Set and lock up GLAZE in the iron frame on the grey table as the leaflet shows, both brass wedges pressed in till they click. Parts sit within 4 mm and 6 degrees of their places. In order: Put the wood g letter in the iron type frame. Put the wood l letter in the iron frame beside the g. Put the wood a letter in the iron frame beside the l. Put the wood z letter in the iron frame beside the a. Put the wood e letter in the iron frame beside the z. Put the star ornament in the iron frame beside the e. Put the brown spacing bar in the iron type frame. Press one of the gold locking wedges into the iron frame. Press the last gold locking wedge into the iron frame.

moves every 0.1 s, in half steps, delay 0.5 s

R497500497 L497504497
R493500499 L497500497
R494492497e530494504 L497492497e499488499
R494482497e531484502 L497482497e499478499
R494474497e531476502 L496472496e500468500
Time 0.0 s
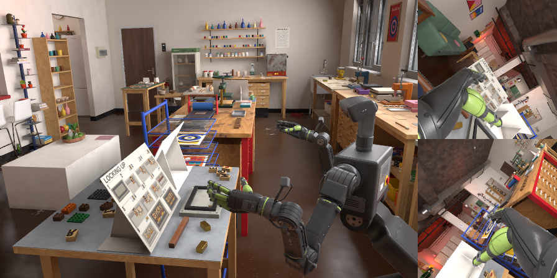C515 R596603695402485489491487599096t515488623i521606624m504606625r487607622l472604602e664687668 L511602501459482589590507543096t515512623i521394624m504394625r487393622l472396602e572680501

R494466497e530468504 L496466496e499460499
R494456497e526460508 L497456497e497454497
R494450497e524454512 L497450497e496450493
R494452497e526456511 L496454496e497452494
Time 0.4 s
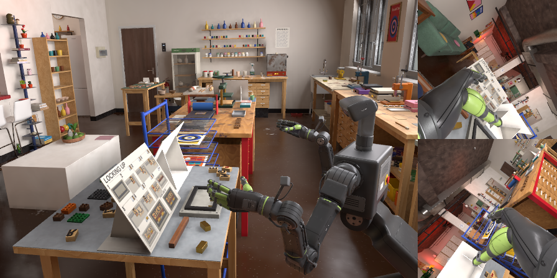C515 R595602695402485489491487599096t515488623i521606624m504606625r487607622l472604602e664686669 L511600501459482589590506543096t515512623i521394624m504394625r487393622l472396602e572679501

R496458496e530462507 L496460496e499456499
R496462496e530464504 L499462496e500458500
R494462497e530464504 L499462496e499458499
R494464497e533466504 L496464496e500460500
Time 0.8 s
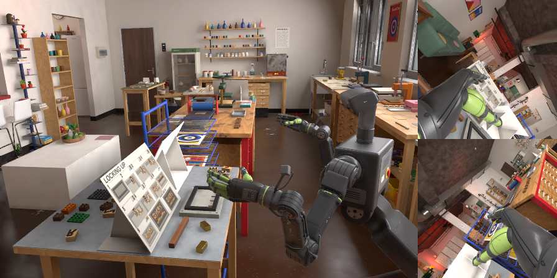C515 R595593695402485489491487599096t515488623i521606624m504606625r487607622l472604602e664678669 L511591501459482589590507543096t515512623i521394624m504394625r487393622l472396602e572671501

R493462496e531464505 L496462496e499458499
R493462496e531464505 L496464496e499458501
R494460497e531464505 L497462494e499458501
R494462497e535464504 L497462494e500458500
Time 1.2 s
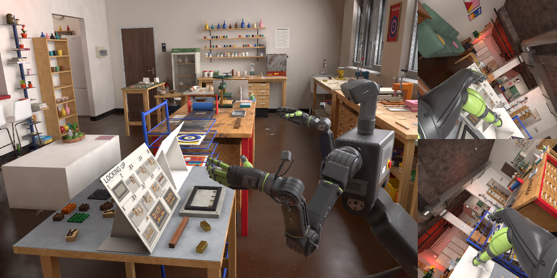C515 R596583695402485489491487599096t515488623i521606624m504606625r487607622l472604602e663668670 L511581501459482589590507543096t515512623i521394624m504394625r487393622l472396602e572661500

R496462496e534464505 L499460496e500458500
R496460496e533464507 L497460497e500458500
R496460496e533462507 L496460496e500458500
R493460496e534462505 L497460494e500458500
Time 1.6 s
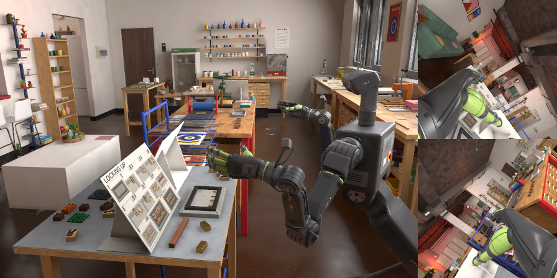C515 R595574695402485489491487599096t515488623i521606624m504606625r487607622l472604602e663659670 L511572501459482589590507543096t515512623i521394624m504394625r487393622l472396602e572652500

R493462496e534464505 L497460494e500458500
R494460497e533462507 L497460494e500458500
R496462496e535464507 L497462494e501460501
R496462496e535464507 L497462494e500460500
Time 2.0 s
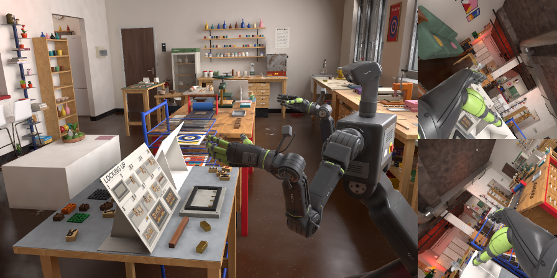C515 R596565695402485489491487599096t515488623i521606624m504606625r487607622l472604602e663650670 L511563501459482589590506543096t515512623i521394624m504394625r487393622l472396602e572643500

R496462496e535466507 L497464494e500460503
R496466496e538468504 L499466496e501462504
R493474496e544474498 L499474496e504468507
R493484496e542484499 L497484494e504480507
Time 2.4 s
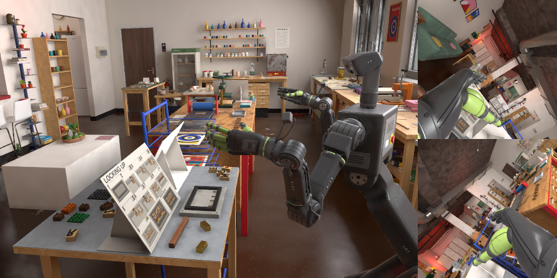C515 R595556695402485489491487599096t515488623i521606624m504606625r487607622l472604602e662640670 L511554501459482589590507543096t515512623i521394624m504394625r487393622l472396602e572634500

hold
L498500493
R497500494
hold
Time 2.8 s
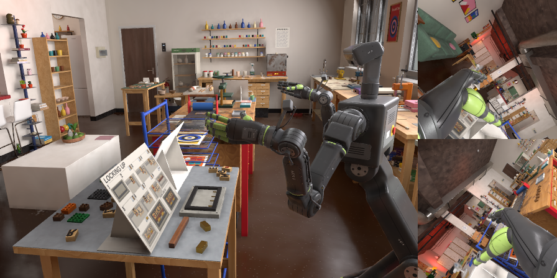C515 R595548695402485489491487599096t515488623i521606624m504606625r487607622l472604602e663632669 L511546501459482589590507543096t515512623i521394624m504394625r487393622l472396602e572625500

hold
hold
B505498505
B514496515
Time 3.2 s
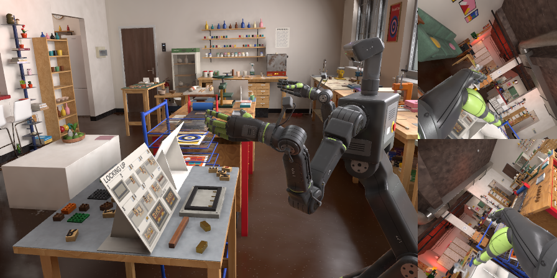C515 R595546695402485489491487599096t515488623i521606624m504606625r487607622l472604602e664629668 L511545501459482589590506543096t515512623i521394624m504394625r487393622l472396602e572622501

B525493528
B535490538
B544487547
B551486555
B556485561
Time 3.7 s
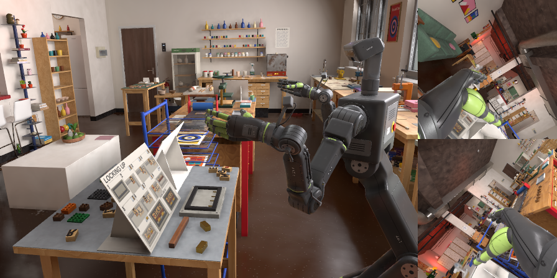C515 R595546695402485489491487599096t515488623i521606624m504606625r487607622l472604602e663629669 L511544500458482589590506544096t515512623i521394624m504394625r487393622l472396602e572622501

B558485563
B559485564
B558486564
B554487560
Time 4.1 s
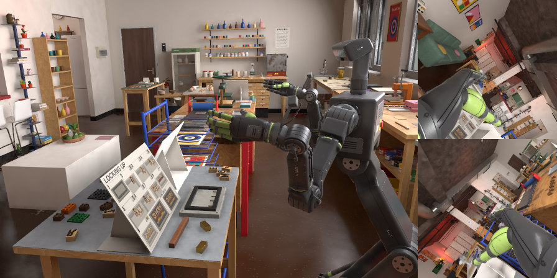C515 R574546700403485478480487597096t515488623i521606624m504606625r487607622l472604602e644629680 L511544497449482584585507553096t515512623i521394624m504394625r487393622l472396602e572622504

B548488553
B541489545
B532491535
R501500504 B521494523
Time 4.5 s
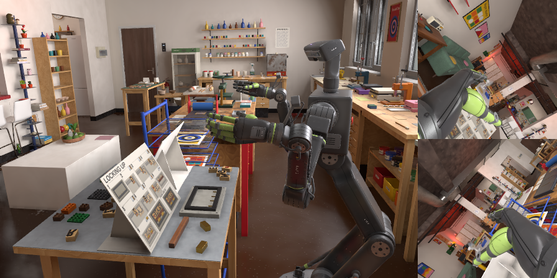C515 R533547702409486461463487592096t515488623i521606624m504606625r487607622l472604602e609629697 L509545492434482573573506568096t515512623i521394624m504394625r487393622l472396602e570622510

B511497511
hold
hold
hold
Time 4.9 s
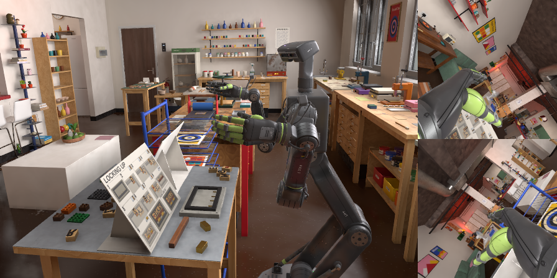C515 R502546697417485446448487584096t515488623i521606624m504606625r487607622l472604602e577630706 L513545485423482561561506579096t515512623i521394624m504394625r487393622l472396602e569622513

hold
hold
hold
hold
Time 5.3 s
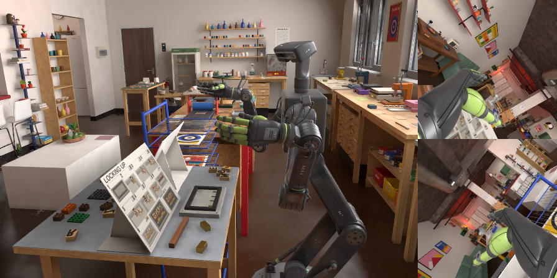C515 R493547695419486443444487582096t515488623i521606624m504606625r487607622l472604602e570630708 L514545484420482558558506581096t515512623i521394624m504394625r487393622l472396602e567622514

hold
hold
Rm500498500
Ri498500500m500481499r500489501l500498501
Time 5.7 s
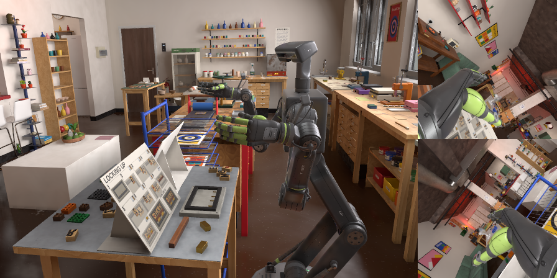C515 R493547695419486443444487582096t515488623i521606624m504606625r487607622l472604602e570630708 L513545484420482558558506581096t515512623i521394624m504394625r487393622l472396602e567622515

Ri496500500m500456485r500458494l502476507
Ri495500500m502445462r502437467l506446496
Rm502459456r503449447l507439468
Ri498500500m502482469r502477457l505461455
Rl501489465
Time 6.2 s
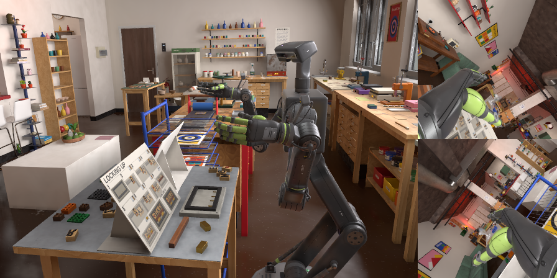C515 R493547695419486443444487582096t515488623i521606624m504606625r487607622l472604602e570630708 L513545484420482558558506581096t515512623i521394624m504394625r487393622l472396602e567622515

Rm500499494r500500496l500501484
Rm500500495r500500498
Rr500501495l501500497 L497508503493504499500
Rr500501496 L489522506483508497500
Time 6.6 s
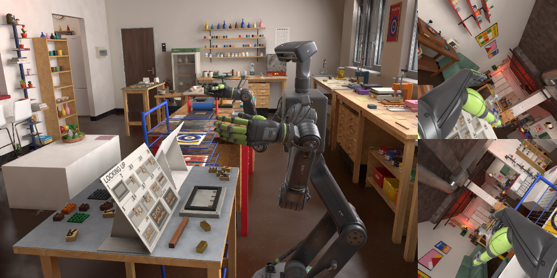C515 R493547695419486443444487582073t515488623i516605624m505548591r489543591l477550598e569630708 L513545484420482558558506581096t515512623i521394624m504394625r487393622l472396602e567622515

Rr500500498 L476544510467514496500
Rr500500499 L465564513453522494500
L456580516443528492500
L452586521438530490500
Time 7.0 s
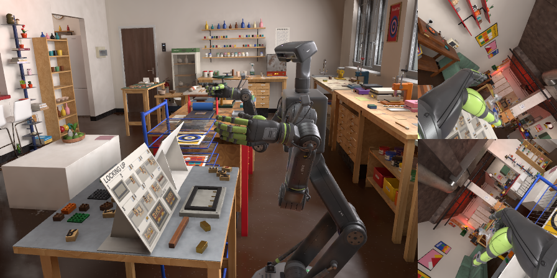C515 R493547695419486443444487582072t515488623i515605624m506543576r490540570l478539561e570630708 L513545484420482558558506581096t515512623i521394624m504394625r487393622l472396602e567622515

L451590522435530490500
L449592523433530491500
L449596523433530491500
L451598525433528491500
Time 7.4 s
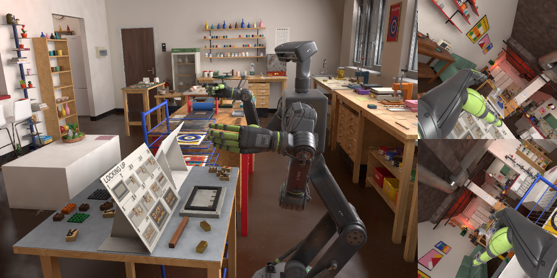C515 R493547695419486443444487582072t515488623i515606624m506543574r490540567l479539560e569630708 L508555486427499568566522572096t515512623i521394624m504394625r487393622l472396602e568623515

L451602525433528491500
L452602526435528490500
L451604528435528490500
L452604526436528491500
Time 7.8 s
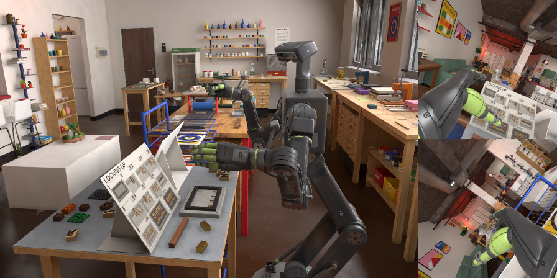C515 R493547695419486443444487582072t515488623i515606624m506543574r490540566l479539560e570630708 L497577490445538574582543539096t515512623i521394624m504394625r487393622l472396602e569621512

L455602526440528492500
L459592525446526492500
L469572520456520494500
L480548514469512498500
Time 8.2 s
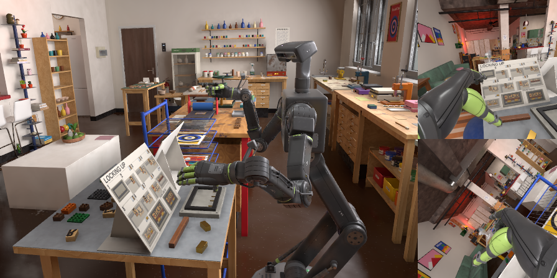C515 R493547695419486443444487582072t515488623i515606624m506543574r490540566l479539560e570630708 L487601495464575556589545497096t515512623i521394624m504394625r487393622l472396602e569617509

L489524509483506500500
L497508506
L501498501499500501500
hold
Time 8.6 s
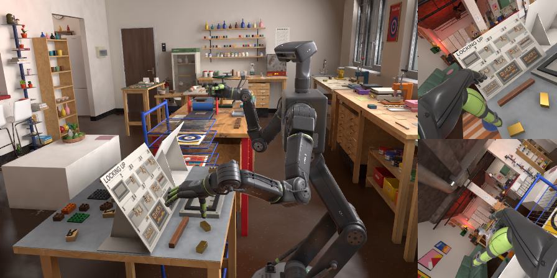C515 R493547695419486443444487582072t515488623i515606624m506543574r490540566l479539560e570630708 L477624498479595524588529462096t515512623i521394624m504394625r487393622l472396602e567615509

L501496501
hold
L503496503
L504494504
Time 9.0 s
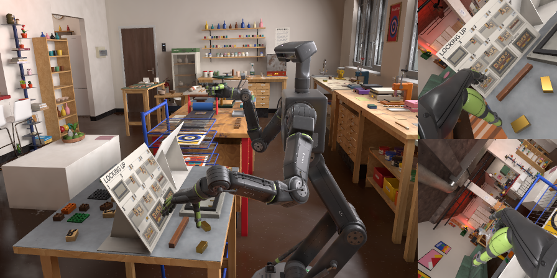C515 R493547695419486443444487582072t515488623i515606624m506543574r490540566l479539560e570630708 L474632500482598510585521452096t515512623i521394624m504394625r487393622l472396602e566615509

hold
hold
L501496501
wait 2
R501498501
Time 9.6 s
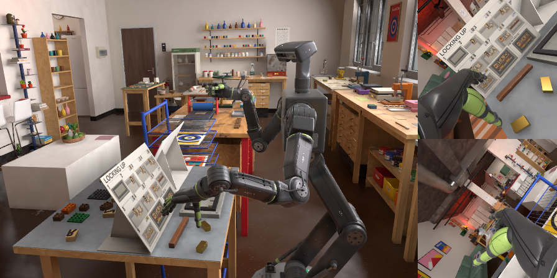C515 R493547695419486443444487582072t515488623i515606624m506543574r490540566l479539560e570630708 L474631500482598510585521452096t515512623i521394624m504394625r487393622l472396602e566616509

R499494499503500503500
R494490497506500506500
R491486494509500508500
R487482490511500511500e494492509
R484478485516502512500e493488513
R481474482519502515500e489486511
R481472476523500519500e487486510
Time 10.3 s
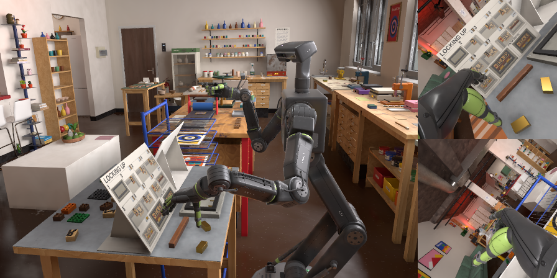C515 R492546694419485443444485582072t515488623i515606624m506543574r490540566l479539560e569630708 L474631500482598510585521452096t515512623i521394624m504394625r487393622l472396602e566616509

R478472471527500521500e487486513
R477472464530502524500e485482513
R477474458533502526500e485480513
R478478451537502528500e485478516
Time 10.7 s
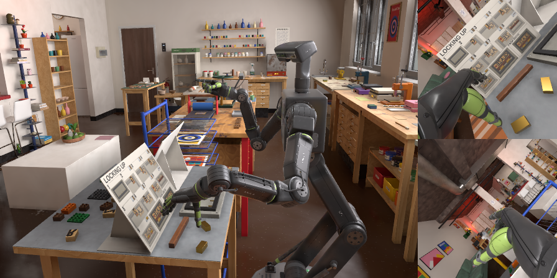C515 R488542691420485442447472580072t515488623i515606624m506543574r490540566l479539560e568628710 L474631500482598510585521452096t515512623i521394624m504394625r487393622l472396602e566616509

R478482442540500531500e483476517
R479490435544498532500e483474517
R483502428549498533500e485474519
R488514424553498535500e486472520
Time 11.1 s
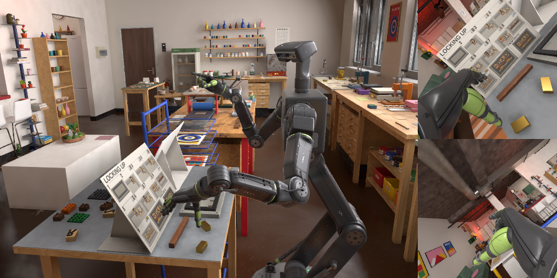C515 R483536684422484439454448572072t515488623i515606624m506543574r490540566l479539560e565624713 L474631500482598510585521452096t515512623i521394624m504394625r487393622l472396602e566616509

R489530420556496537500e488470521
R493546418560492539500e486466523
R497566419564488537500
R502584426564486537500
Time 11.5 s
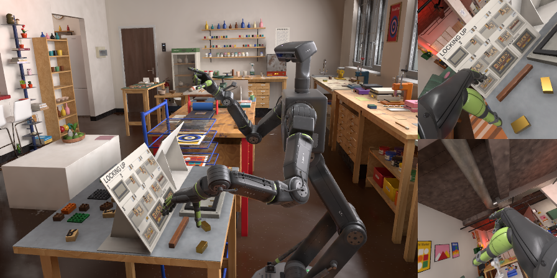C515 R478534670426487434469419550072t515488623i515606624m506543574r490540566l479539560e561619716 L474631500482598510585521452096t515512623i521394624m504394625r487393622l472396602e566616509

R506604436567482537500
R512624450570476534500
R522638457568470530500
R540640453560460525500
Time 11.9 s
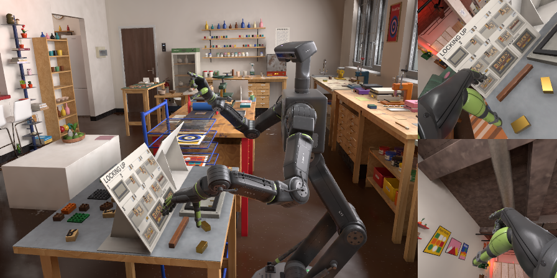C515 R475543651431497428494401509072t515488623i515606624m506543574r490540566l479539560e558613721 L474631500482598510585521453096t515512623i521394624m504394625r487393622l472396602e566616509

R564636440553446520500e471490478
R585630424551434516500
R589610419550432512500
R581586434548436511500e434448453
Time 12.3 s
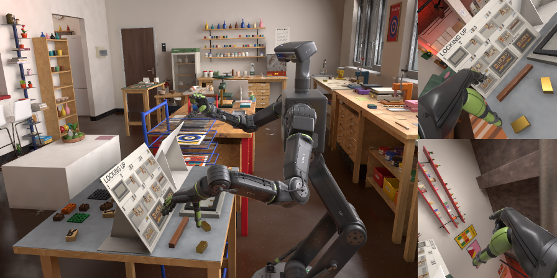C515 R477568638440518422523410462072t515488623i515606624m506543574r490540566l479539560e556605726 L474631500482598510585521452096t515512623i521394624m504394625r487393622l472396602e566616509

R570574457551440511500e436430454
R561570484551444511500e441426454
R551566508552448509500e450428454
R539560529554452508500e457428453
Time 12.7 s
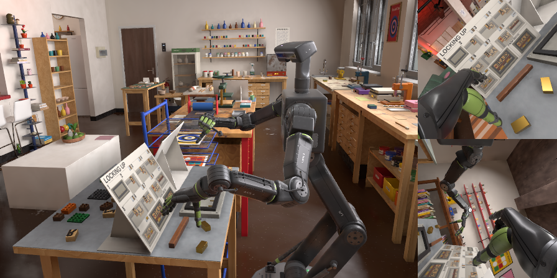C515 R493598623470543415555435448072t515488623i515606624m506543574r490540566l479539560e551602722 L474631500482598510585521452096t515512623i521394624m504394625r487393622l472396602e566616509

R526548545554458508500e465430455
R514538558554462508500e471430455
R504526568552466506500e475434454 L503498503
R495514574550472506500e481434459
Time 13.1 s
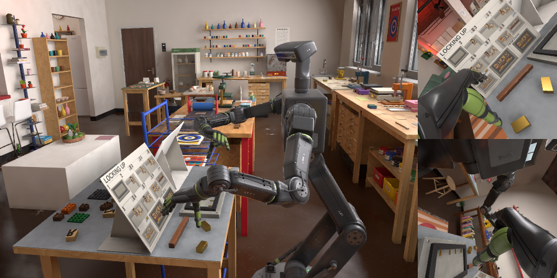C515 R508616616501571430581458459072t515488623i515606624m506543574r490540566l479539560e538590713 L474631500482598510585521453096t515512623i521394624m504394625r487393622l472396602e566616509

R490502577548476505500e487440462
R486492575548480505500e490446462 Le494502500
R481480571543482505500e494448463
R484478565538486504500e495456465
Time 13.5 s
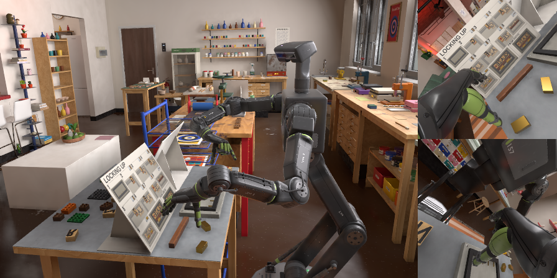C515 R513627628513593466594477473072t515488623i515606624m506543574r490540566l479539560e531575704 L474631500482598510585521452096t515512623i521394624m504394625r487393622l472396602e566616509

R485470558535490504500e497460469
R487472551531492502500e500470475
R486474543525494502500e500478477
R491476533520496503500e503478483
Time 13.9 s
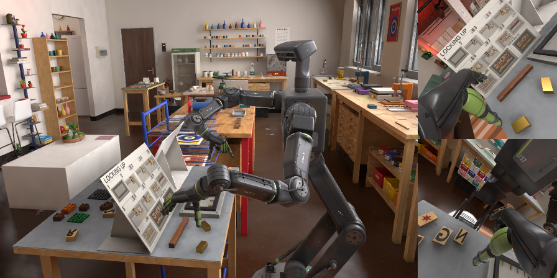C515 R509628646512599503598489483072t515488623i515606624m506543574r490540566l479539560e528561697 L474631500482598510585521452096t515512623i521394624m504394625r487393622l472396602e566615509

R495480526514498503500e501480484
R497486517510498501500e500492489
R500492508e498500493
hold
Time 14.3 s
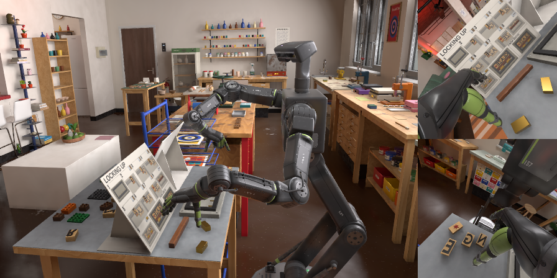C515 R506622659509596527599494489072t515488623i515606624m506543574r490540566l479539560e528553691 L474631500481598510585521453096t515512623i521394624m504394625r487393622l472396602e566616509

hold
hold
hold
R504498501
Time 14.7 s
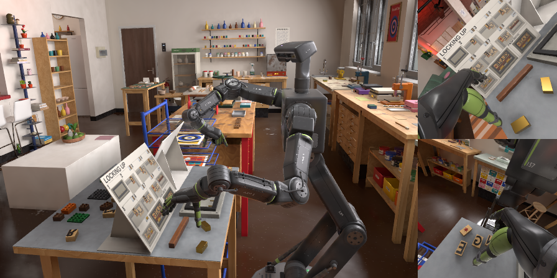C515 R504618664507593536599496490072t515488623i515606624m506543574r490540566l479539560e528549689 L474631500482598510585521452096t515512623i521394624m504394625r487393622l472396602e566616509

R506496503
R506496503
hold
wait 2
Lm500501500
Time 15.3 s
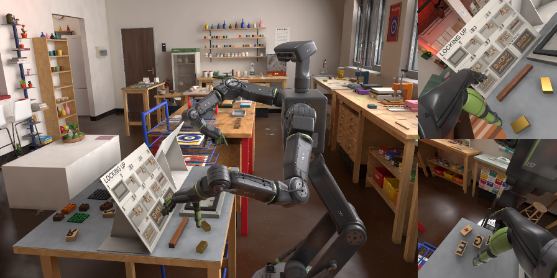C515 R504618664507593537599496490072t515488623i515606624m506543574r490540566l479539560e528549689 L474631500482598510585521452096t515512623i521394624m504394625r487393622l472396602e566616509

Li498500500m500515500r500508501l500501501
Li496500500m500547485r500538496l502520507
Li495500500m501555465r502563471l505552498
Lm502541453r502553450l507562471
Li498500500m502517464r502526452l505541452
Lm501505483r501505473l502514462
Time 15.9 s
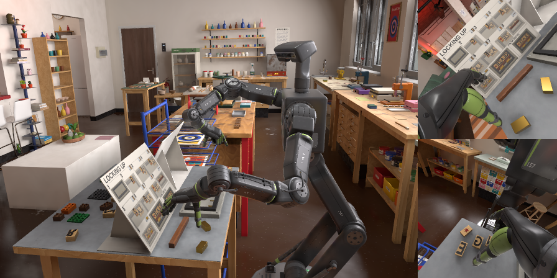C515 R504618664507593537599496490072t515488623i515606624m506543574r490540566l479539560e528548689 L474631500482598510585521452096t515512623i521394624m504394625r487393622l472396602e566616509

Ll500500483
Lm500501499
R509492508 L504496513500504500500t500489501i500511501r500499499l501499498
R520482517 L508496530499512501500r500499499
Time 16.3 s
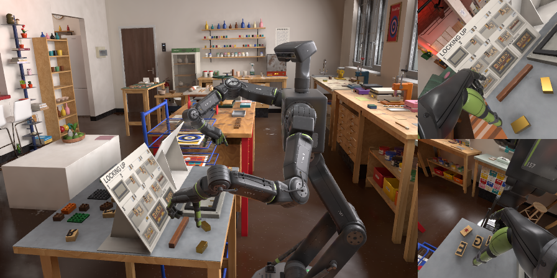C515 R504618664507593537599496490072t515488623i515606624m506543574r490540566l479539560e528548689 L474631500482598510585521453074t515512623i516395624m505452592r489456594l477448600e566616509

R536464532 L514496555497526503500t500486501i500513501
R554446550 L518496582494538506500t500494500i500502500l500500499
R569436564 L521496604493548507500t500487501i500514501m500500498r500500499l500500498
R579432571 L524496618494554506500t500495500i500505500m500500499r500501500l500500499
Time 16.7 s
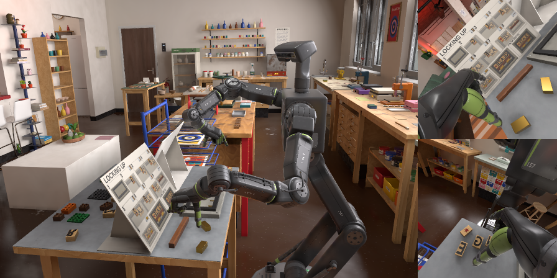C515 R504618664507593537599496490072t515488623i515606624m506543574r490540566l479539560e528548689 L474631500482598510585521453072t515512623i515395624m506456575r490460567l478462561e566616509

R580436572 L526496623494558506500r500501500
R577444570e568456571 L524496624494560506500t501485499i501513499m500500499r500500499l500500499
R562458557 L523496623496558507500t500501500i500499500m500500501r500499500l500500501
R544472540501500499500 L523496623496558507500
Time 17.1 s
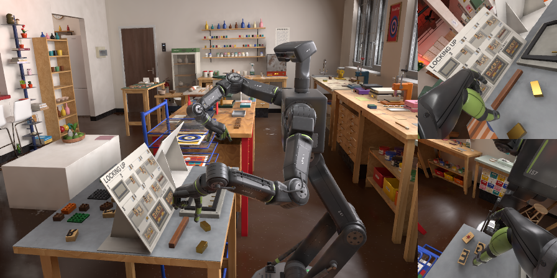C515 R511611670507593537599496490072t515488623i515606624m506543574r490540566l479539560e533541699 L476631511481598511575521438051t515498624i515408625m506457575r490460566l479461560e567618511

R527484524 L524498624494558509500i499492500r500500501
R511492511 L523498623496558507500
L524500624497558509500e446510550
L523500626499558510500e443504548
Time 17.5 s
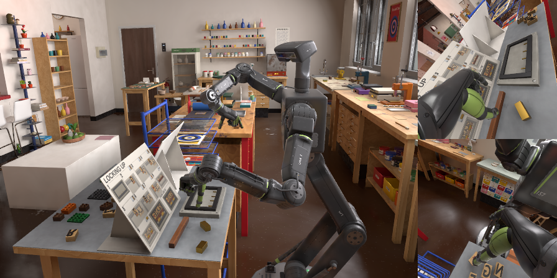C515 R527598685507593536599497490072t515488623i515606624m506543574r490540566l479539560e547530717 L481631537482598513542520411038t515490625i516417626m506457573r490460566l479461559e564620514

L524500624500558508500e441494543
L526500623502558507500e438486546
L524502621503558508500e437484553
L523504623503558508500e439488569
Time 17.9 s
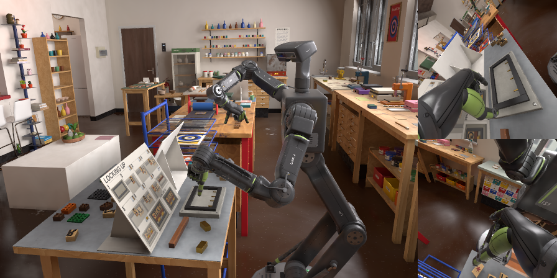C515 R534594691507593537599496490072t515488623i515606624m506543574r490540566l479539560e553528722 L486631564483597516500517401042t515493625i515414626m506457574r490460566l479461560e555621520

L523506623503556508500e439482574
L524506621504556510500e443480584
L523508620506558508500e445474589
L523508620507558507500e449468598
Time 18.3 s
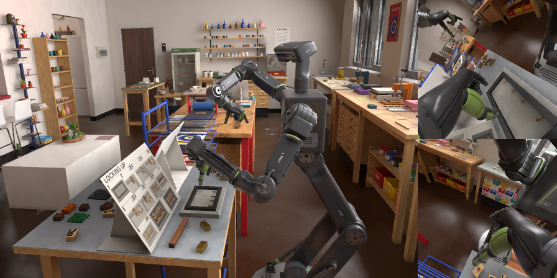C515 R533594691507593537599496490072t515488623i515606624m506543574r490540566l479539560e553528722 L491632591486597522457514411043t515493625i515414626m506457574r490460566l479461560e543620530

L523506620506556508500e452456604
L524506621507556510500e452438607
L523508617506554508500e458422607
L520506603506548508500e472424609
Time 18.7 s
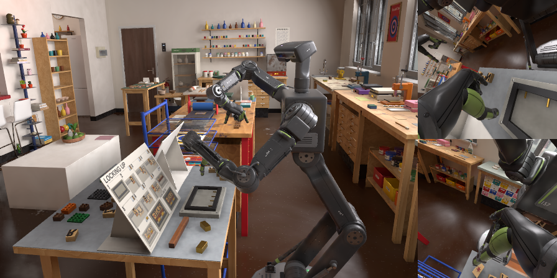C515 R533594691507593537599496490072t515488623i515606624m506543574r490540566l479539560e553528722 L496634617491595529423511438043t515493625i515414626m506457574r490460566l479461560e530617546

L517504583506540506500e492440603
L514502558504528504500e501456582
L508500530503516503500e504472548
L503498508
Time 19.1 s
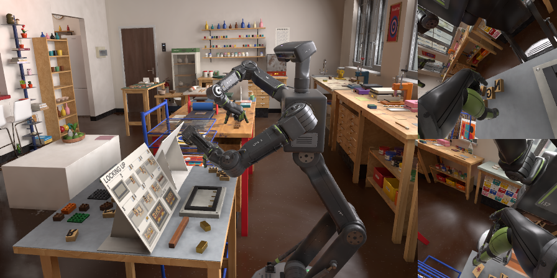C515 R533594691507593537599496490072t515488623i515606624m506543574r490540566l479539560e553528722 L501636644500594535403508477043t515493625i515414626m506457574r490460566l479461560e519607568

hold
hold
hold
hold
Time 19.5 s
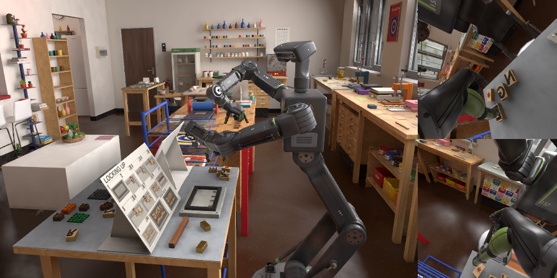C515 R534594692507593537599496490072t515488623i515606624m506543574r490540566l479539560e553527722 L504638663507593536400504507043t515493625i515414626m506457574r490460566l479461560e516594589

hold
R501496496 L503500494
hold
hold
